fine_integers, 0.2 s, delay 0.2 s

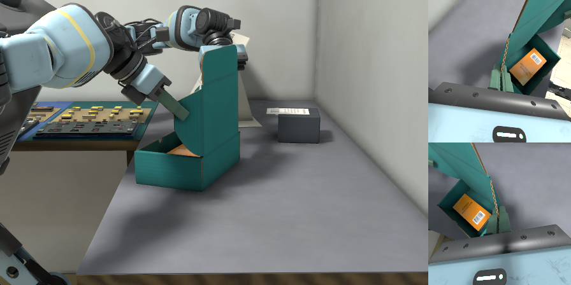R 516 -46 167, 56 44 -70, 62 -79 0, 2. L 566 228 167, 34 -62 -71, -88 -48 -1, 2. Base. Camera 799 -1056 383, -20 95 -26, 98 21 0
51601,-4636,16686,-25349,-8775,-10712,190,56626,22828,16686,22250,-13325,9318,189,0,0,0

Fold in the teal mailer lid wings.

50519,-2750,16574,-28034,-3365,-11947,7,54980,21528,16698,25689,-8441,10916,8,-3,-5,1
